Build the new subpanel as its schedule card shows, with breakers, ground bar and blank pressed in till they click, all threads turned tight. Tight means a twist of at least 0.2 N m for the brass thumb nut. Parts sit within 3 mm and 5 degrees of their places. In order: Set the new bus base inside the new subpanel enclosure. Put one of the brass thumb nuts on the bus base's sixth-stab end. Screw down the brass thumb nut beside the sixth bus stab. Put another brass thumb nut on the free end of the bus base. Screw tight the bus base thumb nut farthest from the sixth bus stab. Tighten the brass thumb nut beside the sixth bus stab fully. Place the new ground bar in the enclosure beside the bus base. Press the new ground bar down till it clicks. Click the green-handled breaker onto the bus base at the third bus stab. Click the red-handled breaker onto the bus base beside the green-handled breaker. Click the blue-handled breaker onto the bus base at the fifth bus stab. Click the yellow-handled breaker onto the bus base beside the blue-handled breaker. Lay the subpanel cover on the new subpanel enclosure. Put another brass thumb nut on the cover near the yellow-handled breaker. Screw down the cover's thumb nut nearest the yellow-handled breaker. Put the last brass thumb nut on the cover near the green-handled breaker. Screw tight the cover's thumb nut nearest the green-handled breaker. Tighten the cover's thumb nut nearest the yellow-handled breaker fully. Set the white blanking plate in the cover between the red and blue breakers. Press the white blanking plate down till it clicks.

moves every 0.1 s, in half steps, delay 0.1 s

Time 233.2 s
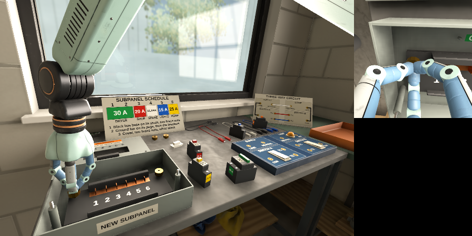C517 R442571332492600497599507493000t500495643i506504643m496504643e506451307

R500522500498502500500
hold
hold
R500506500
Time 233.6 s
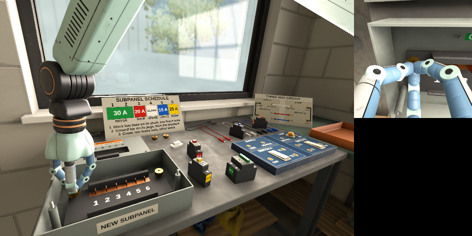C517 R442571332492600497599508492000t500495643i507503643m496504643e506451307

R500494500500494498500t500506497i490495495m509493495
R498490500504454501500t500499501i498499500m500498500
R500490500505410503500t500494502i504503502m494502502
R500496500507390504500t500494502i504503502m494502502
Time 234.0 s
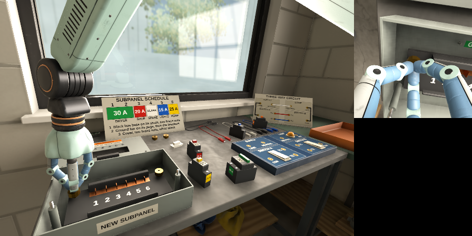C517 R441569332493600497598507516000t500492645i508504645m494504645e506450306

R500500500507384504500
R500500500507382504500
R500500500507384504500
R500500500509384506500
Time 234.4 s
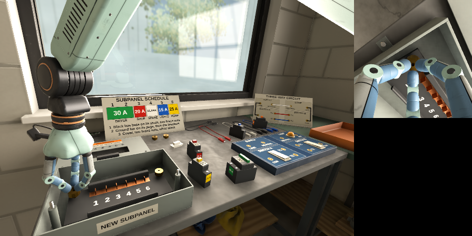C517 R442569332493600497551506586009t500488646i511507646m489506646e506450306

R500500500507384506500
R500500500507382504500
R500502500509384504500
R500502500509384504500
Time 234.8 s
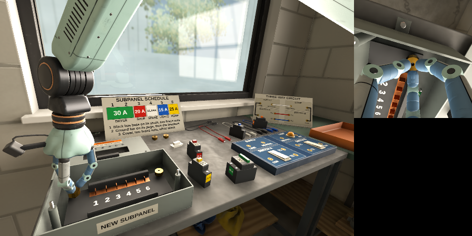C517 R442569332493600497466501594009t500487646i511507646m489506646e507450306

R500500500507384504500
R500500500507384504500
R500500500509384504500
R500500500509384504500
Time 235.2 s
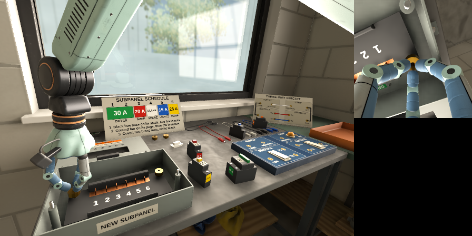C517 R442569332493600497407494535009t500487646i511507646m489506646e507450306

R500500500509382504500
R500502500507384504500t500504498i495497497m505497497
R500502500507384504500t500502500i499499500m502499500
R500500500509384504500t500505498i494496497m507496497
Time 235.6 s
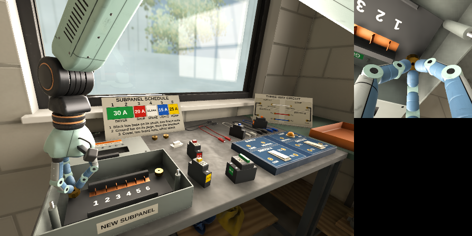C517 R442569332493600496414492450005t500489645i509506645m491505645e507450306

R500500500509384504500t500510495i488493493m513493492
R500500498509384504500t500501499i498499499m502499499
R500500500507386504500t500501500i499499500m502499500
R500500500507386504500t500498501i502501501m498501501
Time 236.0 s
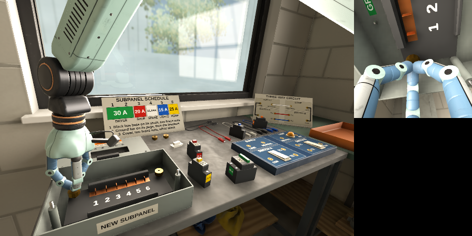C517 R442569332493600497483496401000t500491645i507504644m493504644e507450306

R500502500509384504500t500500501i499500500m501500500
R500504500509384504500t500498502i502501502m497502502
R500508500507390504500t500498501i502501502
R500518500505432503500m498501501
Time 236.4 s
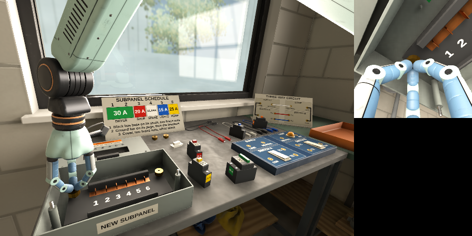C517 R442570332493600497564502423004t500490647i508505646m492505646e506450306

R500526500502484500500t500499500
R498528500497544497500
R498528500493594496500
R500528500491614496500i502500502
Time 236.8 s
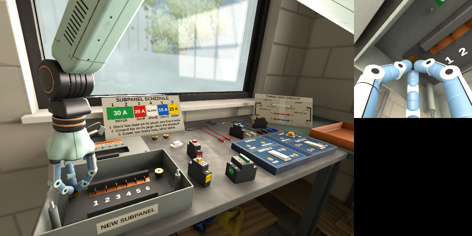C517 R442570332492600498561503421004t500490646i508505645m491506646e506451306

R500528498489618495500t500501500i498498500m503498499
R500528498489620495500t500506497i493495496m508494495
R498528498489618495500t500510495i487492492m514492491
R499526496489618495500m513492491
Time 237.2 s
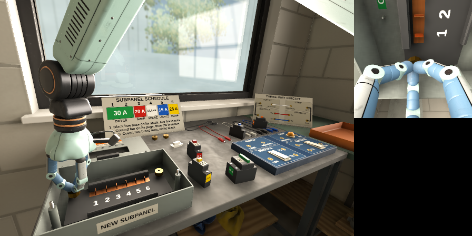C517 R442571333492600498479496402000t500492644i507505644m494504645e506450307

R499524496489618495500t500511495i485491490m515491489
R499524496489618495500t500511494i484491489m516491488
R497524495489618495500t500511494i483491489
R497524495491618496500
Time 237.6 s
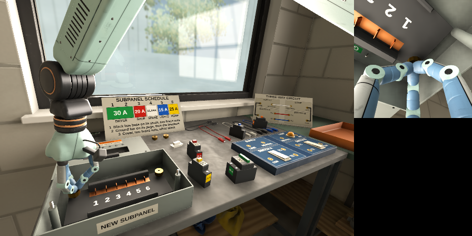C517 R442571332493600498412492454000t500494643i507503643m495503644e506451307

R497522495491618496500
R497522495489620495500
R497522495489618495500
R499522496491618496500
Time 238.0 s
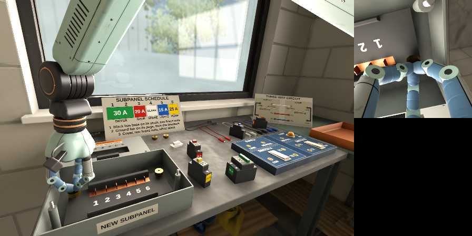C517 R442571332493600497408494538000t500494642i506503643m495503643e506451307

R499522496491620496500i484491489
R497522495490620498500
R497522495490620498500
R495522497491618496500m515491490
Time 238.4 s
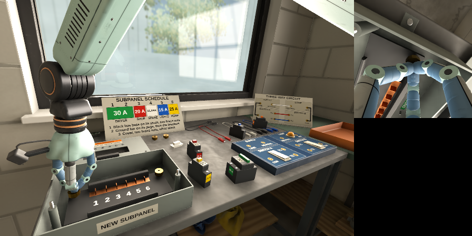C517 R442571332493600497470500595000t500494642i506503643m495503643e506451307

R495522497491620496500
R494522499491620496500
R496522499491618496500
R498522498491618496500
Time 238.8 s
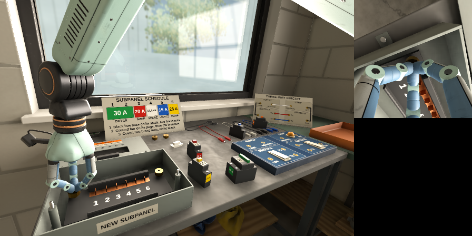C517 R442571332493600497554506584000t500494643i506503643m495503643e506451307

R500522498491620496500
R501522496491620496500
R499522496491612496500
R499522496493570496500
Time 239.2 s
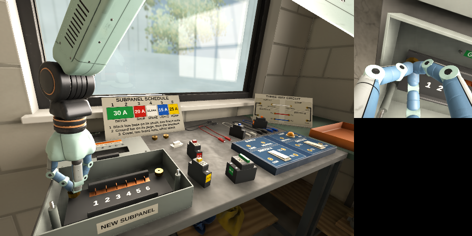C517 R442571332492600498599508512000t500494643i506503643m495503643e506451307

hold
hold
R498522498500502500500
hold
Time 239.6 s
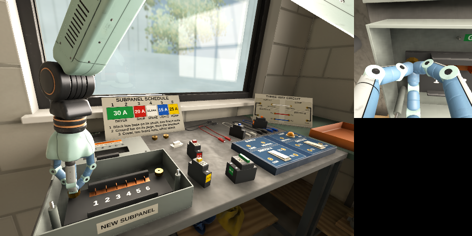C517 R442571332493600497599507492000t500494643i506503643m495504643e506451307

hold
R498506498i485491490
R499494496498494500500t500507497i489494494m510493494
R498490498502454500500t500500501i498499500m501499500
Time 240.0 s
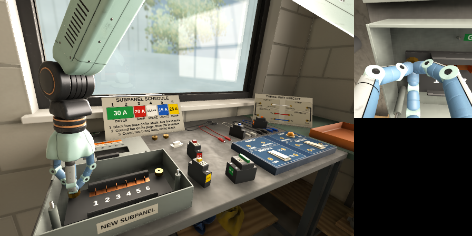C517 R442571332493600497599507493000t500493643i506503643m495503643e506451307

R500490500507410504500t500494503i504503503m495503503
R500494500507390504500i505503503m495503503
R500498500507384504500m496502502
R500502500507384504500
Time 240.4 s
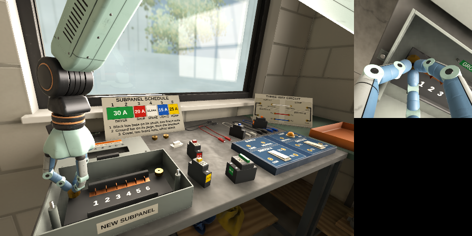C517 R442569332493600497583507556007t500488646i510506646m490506646e506450306

R500502500507384504500
R500500500509382504500
R500500500509384506500
R500500500507384504500
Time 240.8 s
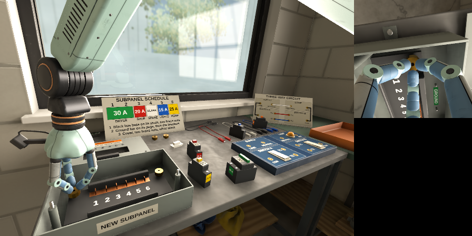C517 R442569332493600497509503600009t500487646i511506647m489506647e506450306

R500502500507384504500
R500502500507384504500
R500500500507386504500
R500500500509384504500
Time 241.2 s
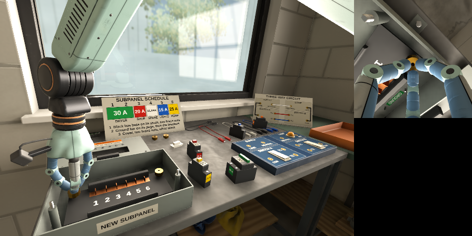C517 R442569332493600497430497571009t500487646i511506647m489506647e506450306

R500500500509384504500
R500500498507382504500
R500500500507384504500i499499499m501499499
R500502500509384504500t500504498i494496497m506496497
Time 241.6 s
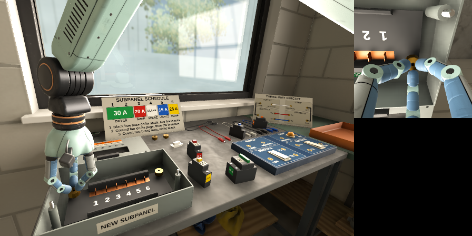C517 R442569332493600497401492492009t500487646i511506647m489506647e506450306

R500502500509384504500t500501500i499500500m501499500
R500500500507384504500t500505498i493496497m507496497
R500500500507382504500t500510495i487493492m512493492
R500500500509384504500t500499501i502501501m498502501
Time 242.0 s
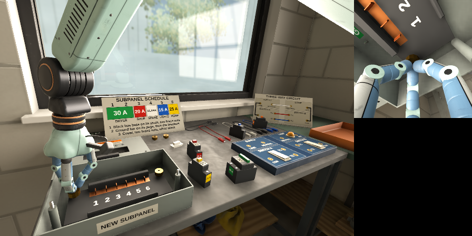C517 R442569332493600496443493418000t500491645i507504645m493503645e506450306

R500500500509386504500
R500500500509384504500
R500500500507384504500
R500504500507384504500
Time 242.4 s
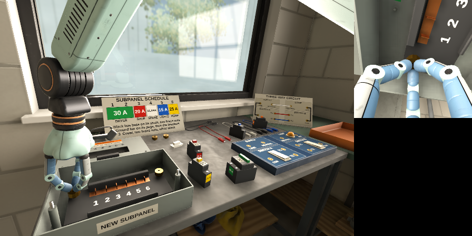C517 R442569332493600497527499404005t500489646i509505646m491506646e506450306

R500510500507392504500
R500520500505432503500
R498526500502482502500
R498528500496544499500
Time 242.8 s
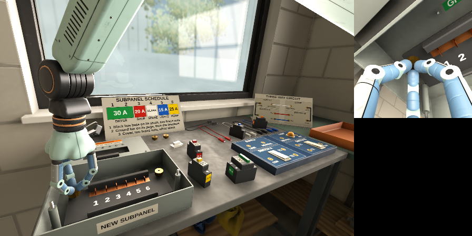C517 R442570332492600497577504437005t500489646i508506645m491506646e506450306

R498528500493592496500i501500502
R500528500491614494500t500502499i498498500m503497499
R500528498489618493500t500507497i492495496m508493495
R500526498489618493500t500511495i488492492m514489491
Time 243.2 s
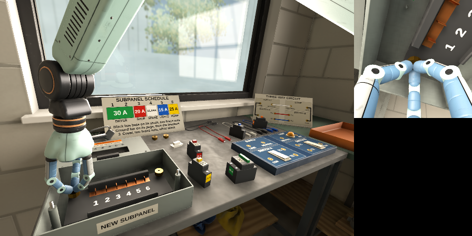C517 R441571332492600498522500403002t500491645i507505645m493506645e506450306

R501526496489618495500t500512494i486491491m514491490
R499526496489618495500i486491491
R499524494489618495500t500509496i487492492
R497524493491618496500
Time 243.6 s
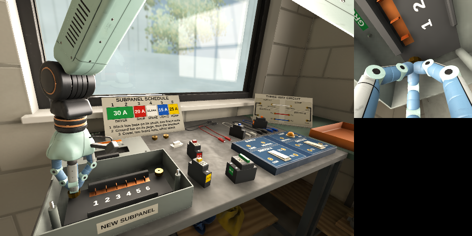C517 R442571333493600497440493420000t500494643i506504644m495504644e506451307

R497524495491620496500t500510495i486492491m513491490
R495524495489618495500
R495524497489620495500i487492491m513492491
R495524497491620496500i486492491
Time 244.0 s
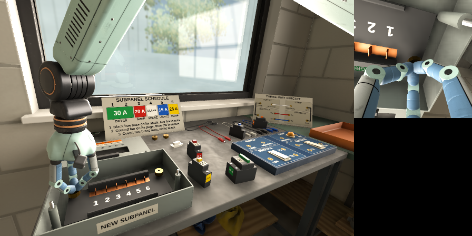C517 R442571332493600497400493495000t500494643i506504644m495504643e506451307

R497524495490618498500t500510495i485491490m514491490
R497524493490620498500t500511495
R497524493489620495500i485491489
R497524495489620495500m515490490
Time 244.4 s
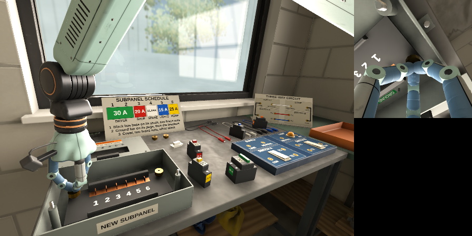C517 R442571332493600498432497574000t500495643i506504644m495504643e506451307

R495524497491620496500t500510495
R495524497491618496500t500507497i489493493m510493493
R494524499490618498500t500503499i495496497m505496497
R494524499492618498500i494496497m506496497
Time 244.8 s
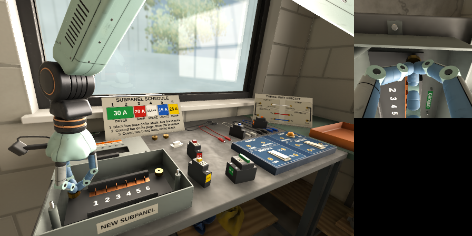C517 R442571332493600497513504599000t500494643i506504643m495504643e506451307

R494524499493620496500t500504498i493496496m507495496
R496524499491620496500t500505498i492495496m508495496
R496524501491620496500t500506497i491494495m509494495
R498524502491620496500t500507497m510493494
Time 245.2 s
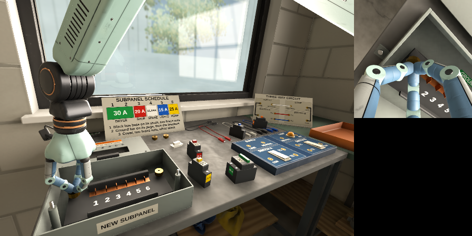C517 R442571332492600497584508553000t500494643i506504643m494504643e506451307

R498524500491612496500i489493494m511493494
R498524500495572497500t500508496i488493493m512492493
R498524500497528497500t500509495i487492492m513491492
Rt500510495i487491491m514491491
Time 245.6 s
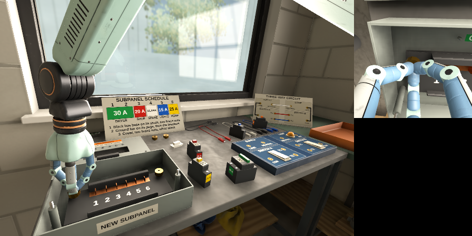C517 R442571332492600497599507493000t500494643i506504643m495504643e506451307

Ri486491490m515490490
R498520500t500511494
R500508500t500506497i490493494m511493494
R500494500500494500500t500499501i499498500m502498500
R498490500503452503500t500493503i505502503m495502503
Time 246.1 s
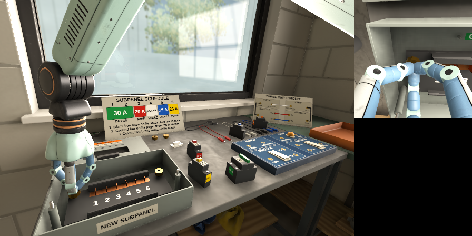C517 R442571332493600497599507492000t500494643i506504643m495504643e506451307

R500492500507408504500i505502503m495502503
R500496500507390504500
R500498500507386504500i502501501
R500500500509386504500
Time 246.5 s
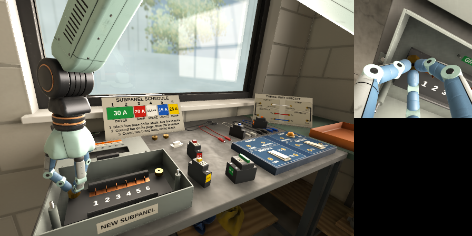C517 R442569332493600497588508547008t500488646i511506646m490506647e506450306

R500502500509384504500
R500502500507382504500
R500500500507384504500
R500500500507384504500
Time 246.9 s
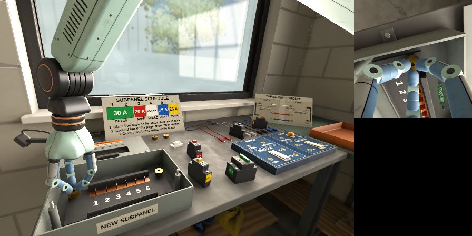C517 R442570332493600497520504598009t500487646i511506647m489506647e506450306

R500500500507384504500
R500500500507384504500
R500500500509384504500
R500502500509384504500
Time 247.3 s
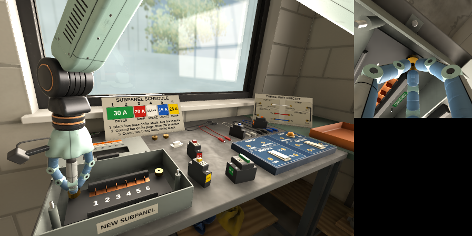C517 R442569332493600497438498579009t500487646i511506647m489506647e506450306

R500502498507384504500
R500500498507384504500
R500500500507382504500i499500500m501499499
R500500500509384504500t500504498i494497497m507496496
